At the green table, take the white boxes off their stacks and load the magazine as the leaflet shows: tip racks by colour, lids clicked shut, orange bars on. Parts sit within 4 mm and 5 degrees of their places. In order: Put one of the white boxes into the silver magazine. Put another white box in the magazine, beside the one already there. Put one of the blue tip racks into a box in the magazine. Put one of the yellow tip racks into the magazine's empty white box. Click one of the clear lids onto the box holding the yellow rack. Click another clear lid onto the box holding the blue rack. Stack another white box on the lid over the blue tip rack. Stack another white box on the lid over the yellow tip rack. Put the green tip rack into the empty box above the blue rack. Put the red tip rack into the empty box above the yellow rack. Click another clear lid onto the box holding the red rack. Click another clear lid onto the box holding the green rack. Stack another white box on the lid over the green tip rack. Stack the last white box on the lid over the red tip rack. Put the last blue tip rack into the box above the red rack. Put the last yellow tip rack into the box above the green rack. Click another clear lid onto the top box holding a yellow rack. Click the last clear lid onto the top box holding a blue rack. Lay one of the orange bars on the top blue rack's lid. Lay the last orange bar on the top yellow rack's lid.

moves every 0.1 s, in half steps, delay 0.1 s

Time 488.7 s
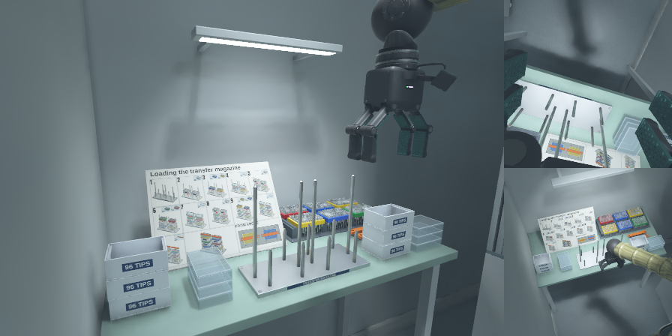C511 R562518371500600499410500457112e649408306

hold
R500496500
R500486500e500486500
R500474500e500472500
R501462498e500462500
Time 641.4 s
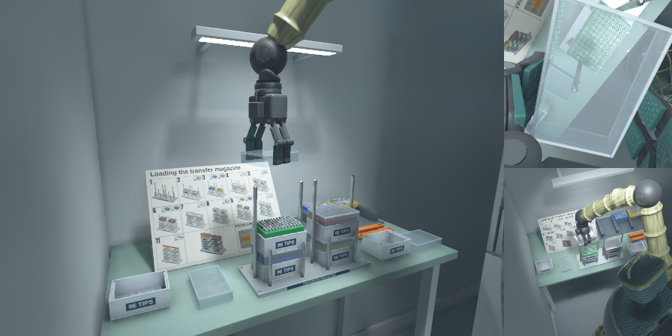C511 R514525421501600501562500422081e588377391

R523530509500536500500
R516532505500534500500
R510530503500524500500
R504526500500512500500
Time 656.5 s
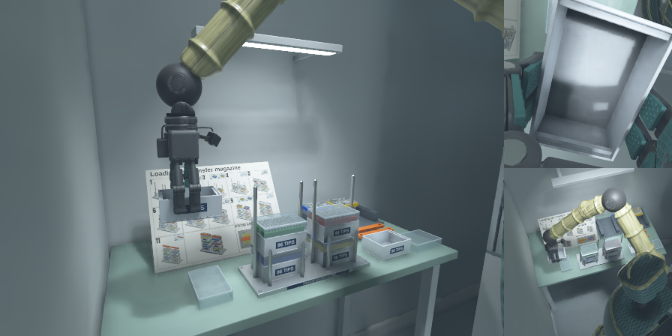C511 R472539394500600501533501406081e560399402

R579442547499496497500
R583450552
R587456554499498497500
R589464553501496498500
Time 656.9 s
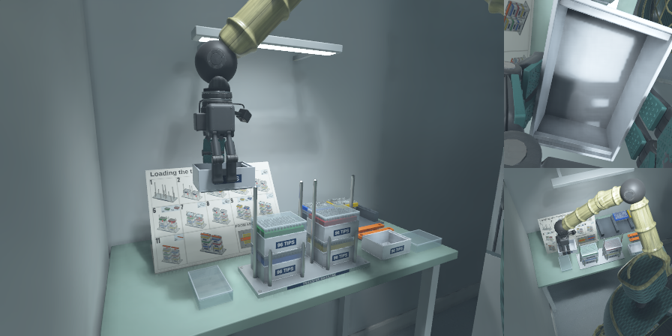C511 R490528405501600500535500406081e580391409

R589470553
R590478556501496498500e593484532
R592490557
R582510549499496497500
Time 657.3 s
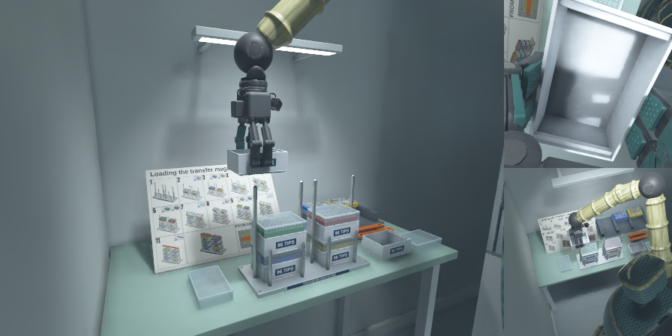C511 R509523417500600501538501408081e600387416

R565524539499496497500
R536530522
R512528507
R502516501
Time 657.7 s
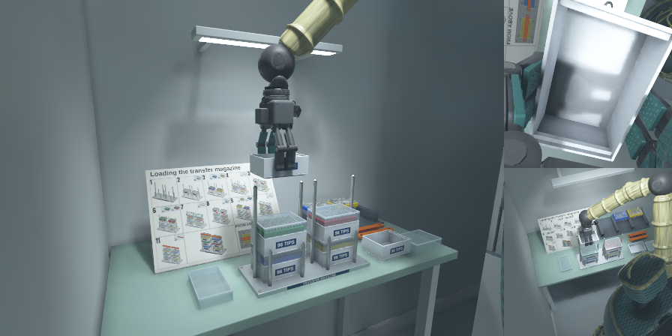C511 R518529422501600500540500408081e605388419

hold
hold
hold
hold
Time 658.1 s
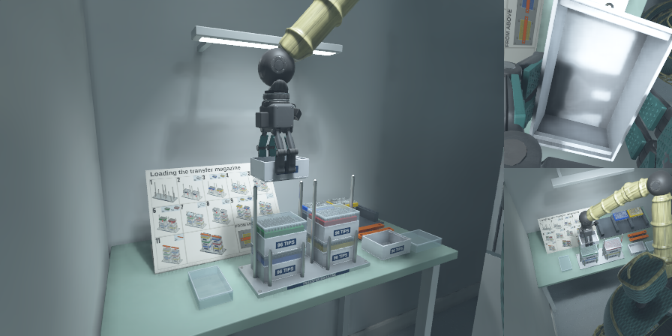C511 R518529422502600500540500408081e605388419

R498500499
R497500498
hold
hold
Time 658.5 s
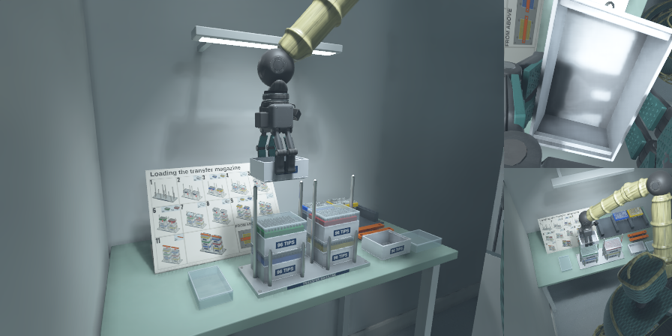C511 R518529422502600500540500408081e604388419

hold
R502508501502498501500
R504520500
R503532499
R500540500
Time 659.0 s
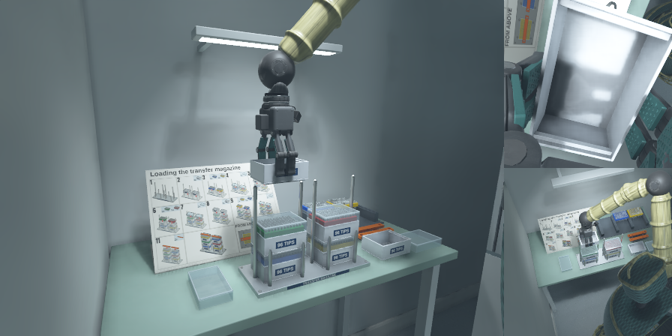C511 R518532422501600501541501409081e602389419

R500556500e466524517
R500570500e455530520
R500578500e445532514
R498576499499500502500e443530506
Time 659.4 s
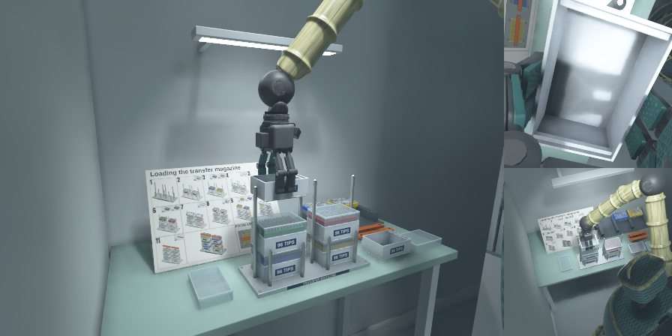C511 R518545423501600501540500409081e592395423

R499558497e454524503
R501536498e471516501
R501522498e479510499
R501516498e486508501
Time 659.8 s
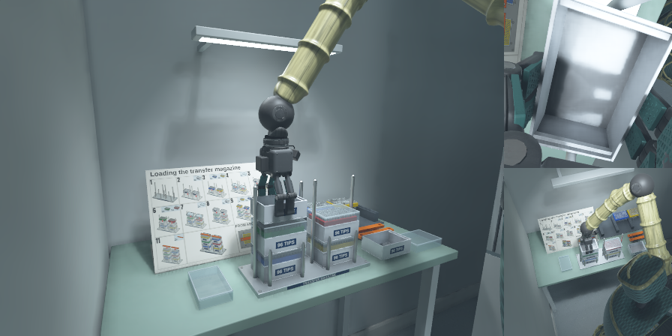C511 R518557422501600500540500409081e585399424

R498508499
hold
hold
R500506500500500500514
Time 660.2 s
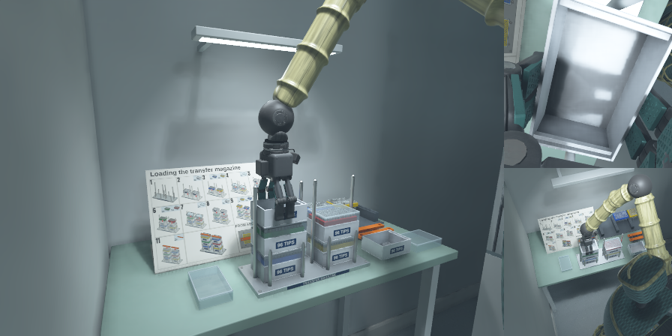C511 R518558422501600501540501409081e584400423

R500506500500500500512
hold
hold
R501490498
